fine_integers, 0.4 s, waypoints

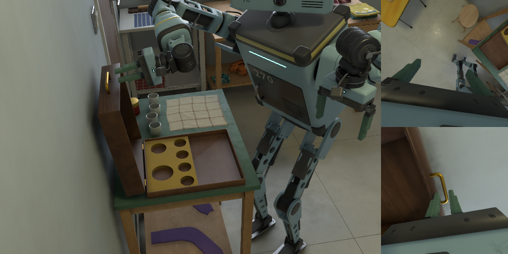R 636 -183 413, 84 -52 -17, 15 -8 98, 21. L 353 416 404, 0 0 -100, 0 -100 0, 110. Base. Camera 1104 803 998, -47 -64 -60, -78 63 -6
63563,-18283,41302,15713,8823,7275,2145,35341,41637,40432,31415,17,21,11000,0,0,0

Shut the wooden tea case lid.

67724,-20817,40468,15785,8859,7293,2145,35370,41604,40428,31419,11,13,11000,-19,-6,-4
